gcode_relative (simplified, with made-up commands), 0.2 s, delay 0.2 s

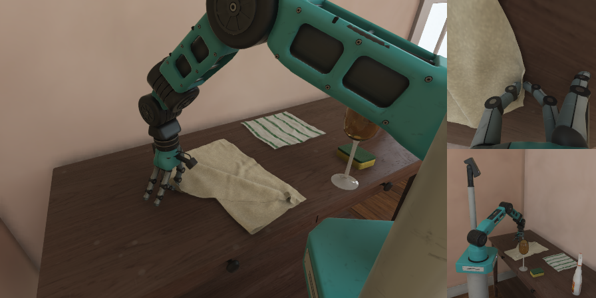R 316 507 21, 1 0 -100, -88 48 -1, 0, tips 0 -6 124, 19 82 112, 0 8 125, -19 83 111. Camera -189 307 452, 85 10 -52, 10 -99 -3

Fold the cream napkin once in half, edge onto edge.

G91 G1 X2.6 Y-23.0 Z16.1 A0.0 B0.0 C1.0 S0.0
M100 (index) 0.0 -1.4 0.2
